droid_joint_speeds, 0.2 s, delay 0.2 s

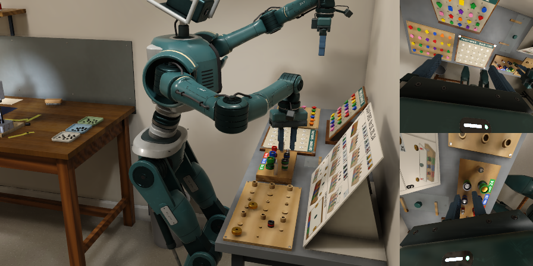R joints 82 43 -82 112 -94 95 -43, 417 -156 95, 0 0 -100, -93 -36 0, 26. L joints 114 36 -83 74 -76 115 -137, 501 227 343, 0 0 -100, 0 -100 0, 110. Torso joints 392. Base. Camera 500 -1527 655, -25 90 -36, 97 26 -1

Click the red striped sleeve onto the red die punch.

[-0.07, 0.66, 0.08, 0.01, 0.03, -0.05, -0.65, 0.76, 0.00, 0.00, 0.00, 0.00, 0.00, 0.00, 0.00, 0.00, 0.000, 0.000, 0.000, 0.00]
